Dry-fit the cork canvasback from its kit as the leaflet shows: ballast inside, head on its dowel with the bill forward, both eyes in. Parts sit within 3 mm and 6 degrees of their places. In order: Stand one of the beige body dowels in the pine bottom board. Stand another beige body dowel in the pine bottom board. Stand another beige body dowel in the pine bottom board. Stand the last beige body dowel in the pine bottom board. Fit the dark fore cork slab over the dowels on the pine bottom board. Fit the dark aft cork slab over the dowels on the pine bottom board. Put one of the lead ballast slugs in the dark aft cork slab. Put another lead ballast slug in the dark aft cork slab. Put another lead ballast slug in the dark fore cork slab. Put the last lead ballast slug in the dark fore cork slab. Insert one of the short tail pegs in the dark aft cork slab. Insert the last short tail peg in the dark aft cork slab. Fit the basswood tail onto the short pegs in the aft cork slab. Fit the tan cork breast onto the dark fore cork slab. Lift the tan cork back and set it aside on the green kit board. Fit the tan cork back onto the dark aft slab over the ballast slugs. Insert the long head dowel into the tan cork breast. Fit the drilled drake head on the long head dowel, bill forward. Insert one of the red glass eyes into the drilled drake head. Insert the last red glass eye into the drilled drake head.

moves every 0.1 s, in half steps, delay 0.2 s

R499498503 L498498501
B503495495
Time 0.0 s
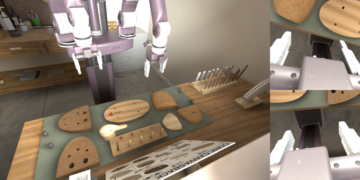C541 R446587383500600500412500453094e420473414 L531598399500600500412500453094e510486436

B509484483
B515471470
B518466464
B516469468
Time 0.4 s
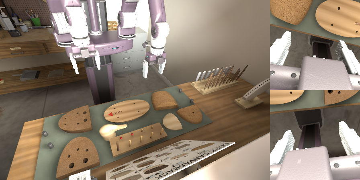C541 R440586379499600499410499457094e414473409 L525598390499600499410499457094e504486426

R497500499 B511481480
hold
hold
hold
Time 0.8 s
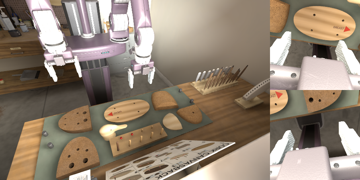C541 R425588367501600501407501463094e404473403 L511598373501600500407501463094e496486414

hold
hold
hold
hold
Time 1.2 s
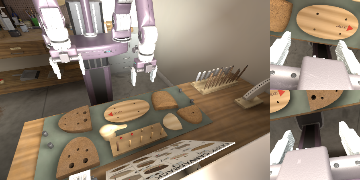C541 R428587370500600500407500462094e405473403 L513598376500600500407499463094e496486414

hold
hold
hold
L492516473497504499460
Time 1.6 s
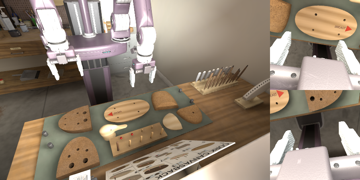C541 R427587369500600500407500462094e405473403 L513598375500600500407500463094e496486415

L484534441496508497460
L479546423496510497460
L478550417495512498480
L477552415493512499500
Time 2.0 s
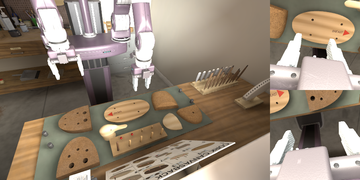C541 R427587369500600500407500462094e405473403 L511604365501600498406500467040e496493407

L476552418490512499500
L477552415490512499500
L476552413492512498500
L476552413492512498500
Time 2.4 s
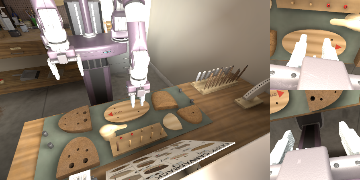C541 R427587369500600500407500462094e405473403 L507614349501600494403500474034e494503397

L477552412490512499500
L478550417490512499500
L480550425493512499500
L485548447493508499500
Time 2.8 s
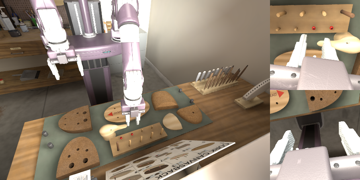C541 R427587369500600500407500462094e405473403 L502625330502599490401500483034e491519387

L493544474
L498526492
hold
L498500501
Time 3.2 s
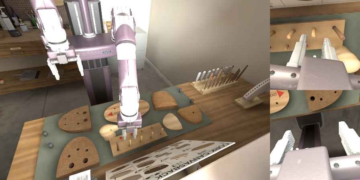C541 R427587369500600500407500462094e405473403 L500635320502599487401500487034e489537382

hold
L499502503500502500500
L503516501
L506534499500502500500
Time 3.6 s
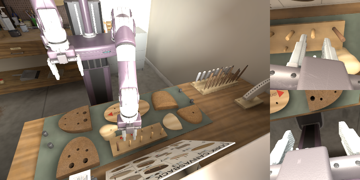C541 R427587369500600500407500462094e405473403 L500636320502599486401500488034e489537382

L504542498
L502542499
L501536502
L500530504
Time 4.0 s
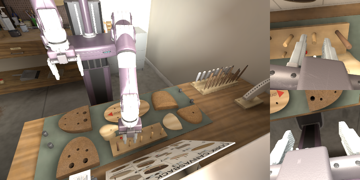C541 R427587369500600500407500462094e405473403 L500644319501599487401500489034e490546382

L499516503
hold
hold
L499498503500500500466
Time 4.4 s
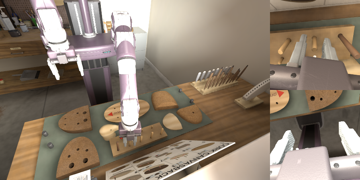C541 R427587369500600500407500462094e405473403 L500648319502599486401500489034e490550382

hold
hold
hold
hold
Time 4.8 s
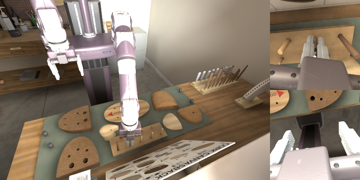C541 R427587369500600500407500462094e405473403 L500649319502599487401500489009e490550382

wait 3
L499496503
hold
L499496503
hold
hold
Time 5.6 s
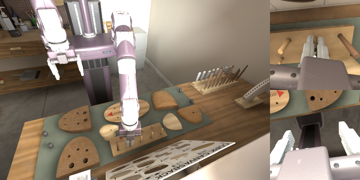C541 R427587369500600500407500462094e405473403 L500648319502599487401500489009e490550382

L499480503
L498462505
L492450523
L481450544
L470452566
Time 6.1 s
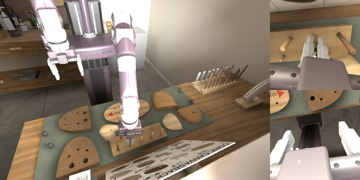C541 R427587369500600500407500462094e405473403 L500643320502599486401500489009e489541382

L464458581
L462464589
L461470592
L461492592
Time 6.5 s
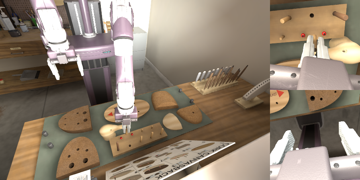C541 R427587369500600500407500462094e405473403 L494634334502599485401500488009e486522387

L461516592
L463528586
L468530579
L478532555
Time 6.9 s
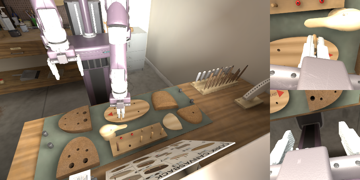C541 R427587369500600500407500462094e405473403 L485634353502599486401500489009e481515391

L487532530498500501500
L493522513
hold
hold
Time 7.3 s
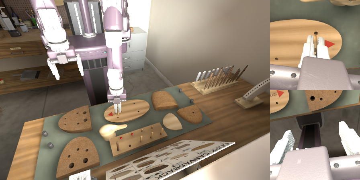C541 R427587369500600500407500462094e405473403 L481641362502599486401500488009e479519393

hold
L498508501
L497516499
L497518499
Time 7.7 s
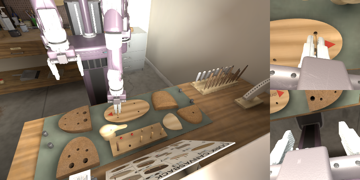C541 R427587369500600500407500462094e405473403 L481642362502599486401500488009e479520392

L497516499
L499516503
L499514503
L501512502
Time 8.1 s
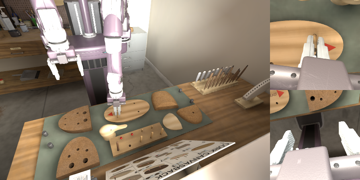C541 R427587369500600500407500462094e405473403 L481646362502599486401500489009e478524392

L501510502
L499506503
hold
hold
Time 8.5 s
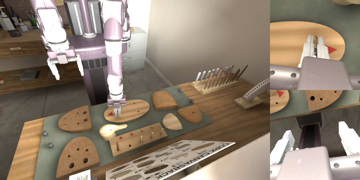C541 R427587369500600500407500462094e405473403 L481649361502599486401500488009e478526392

L499500503500500500514
hold
hold
hold
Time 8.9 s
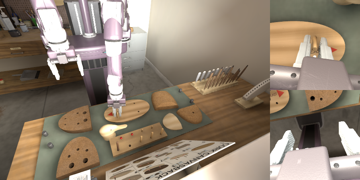C541 R427587369500600500407500462094e405473403 L481649362502599486401500489023e478526392

hold
hold
L501478502
L501456502
L503444496
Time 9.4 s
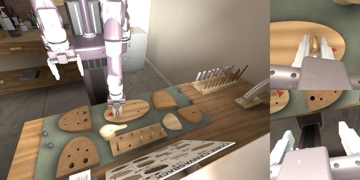C541 R427587369500600500407500462094e405473403 L481649362502599486401500489023e478525392

Re500502500 L510450490e508452489
L532464467500494500500
L554482444502488499511
L567492427502484499500
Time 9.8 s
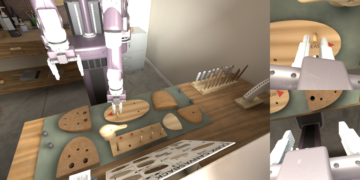C541 R427587369500600500407500462094e405473403 L482638360502599485401500488023e481516391

L571494425500484500500
L573492424500484500500
L573492424499484498500
L569494426499484498500
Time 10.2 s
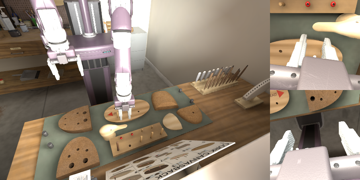C541 R427587369500600500407500462094e405473403 L496636344503599487403500477034e489521387

L563494432497484499500
L554494444497486499500
L542496459499490498500
L523496479
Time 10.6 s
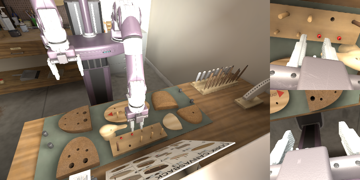C541 R427587369500600500407500462094e405473403 L511635329504599487406499466034e496531385

hold
hold
hold
L498520501
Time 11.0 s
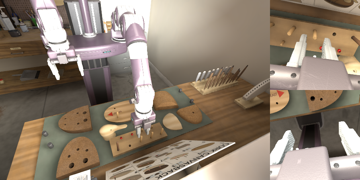C541 R427587369500600500407500462094e405473403 L515635325505599488407500463034e497534384

L498540501497500499500
L498548501
L498542501
L497536504
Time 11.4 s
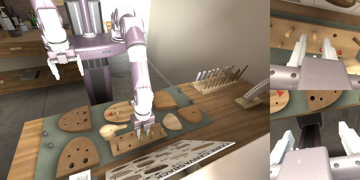C541 R427587369500600500407500462094e405473403 L515640325505599487407500463034e497540384

L499530503
L499516503
hold
hold
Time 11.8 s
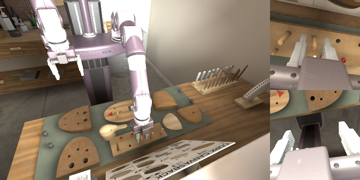C541 R427587369500600500407500462094e405473403 L515648325505599487407500463034e497546383

L499498503500500500466
hold
hold
hold
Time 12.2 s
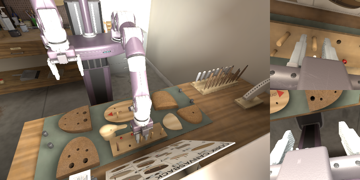C541 R427587369500600500407500462094e405473403 L514648325505599487407500463016e497546383

hold
hold
L501480502
L498462505
L485454522500504500500
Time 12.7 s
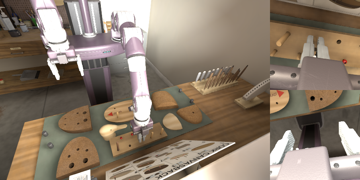C541 R427587369500600500407500462094e405473403 L514648325505599487407500463009e497545383

L470456541500510500500
L455462561503518501500
L444468578503522501500
L440470583503522501500
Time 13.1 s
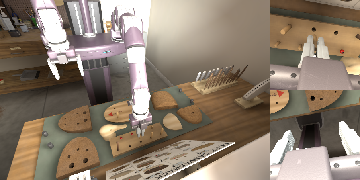C541 R427587369500600500407500462094e405473403 L511639330505599485405500468009e495530385

L441470584503524501500
L441472584503524501500
L441474584503524501500
L440474583503522501500
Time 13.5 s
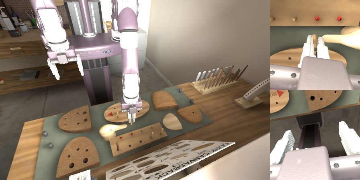C541 R427587369500600500407500462094e405473403 L498633347503599485401501484009e489515391

L440480583501520502500
L440500583501520502500
L444524581503518501500
L449540573503518501500
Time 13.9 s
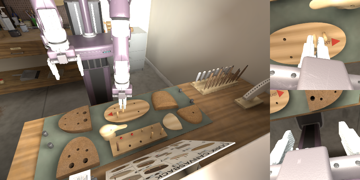C541 R427587369500600500407500462094e405473403 L486629364500599485400500500009e482507397

L455546563501518502500
L469544544501514502500
L484536525
L494520510
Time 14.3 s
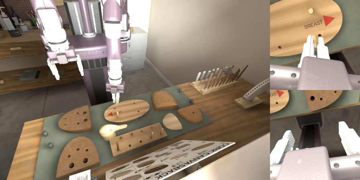C541 R427587369500600500407500462094e405473403 L475638378499599486401501513009e476516407

hold
hold
L500498500
hold
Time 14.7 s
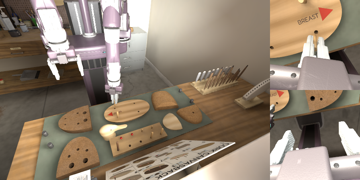C541 R427587369500600500407500462094e405473403 L474642380498599487401500514009e475519408

L498500501
L497508499
L495516496
L494518497
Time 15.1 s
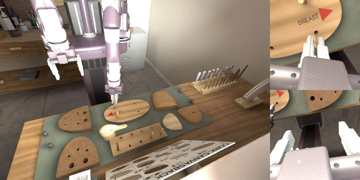C541 R427587369500600500407500462094e405473403 L474642380498599487401500514009e475519408

L496516497
L497514499
L498514501
L500514500
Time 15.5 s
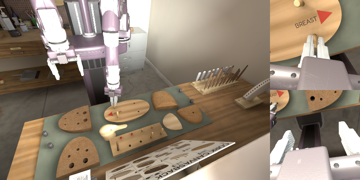C541 R427587369500600500407500462094e405473403 L473646379498599487401500514009e475523407

L500512500
hold
hold
hold
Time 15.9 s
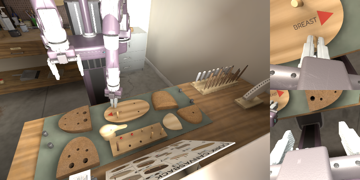C541 R427587369500600500407500462094e405473403 L473649378498599487401500514009e475525406

hold
L501504502500500500514
hold
hold
